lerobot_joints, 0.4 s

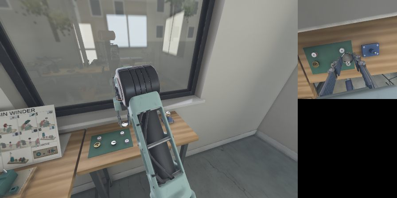R joints -5 32 -7 81 4 68 -2, 582 4 107, -1 0 -100, -1 -100 0, 40. Torso joints 228. Base. Camera 3 97 592, 80 -37 -48, -42 -91 0
{"j1.pos": -5.2, "j2.pos": 31.8, "j3.pos": -7.3, "j4.pos": 81.2, "j5.pos": 4.4, "j6.pos": 67.6, "j7.pos": -2.0, "grip.pos": 29, "t1.pos": 228.2, "forward.pos": 0.0, "left.pos": 0.0, "turn_left.pos": 0.0}

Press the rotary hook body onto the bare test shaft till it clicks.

{"j1.pos": 2.9, "j2.pos": 29.3, "j3.pos": -9.2, "j4.pos": 82.8, "j5.pos": 4.7, "j6.pos": 68.6, "j7.pos": -9.7, "grip.pos": 22, "t1.pos": 228.1, "forward.pos": -0.1, "left.pos": 0.1, "turn_left.pos": 0.0}
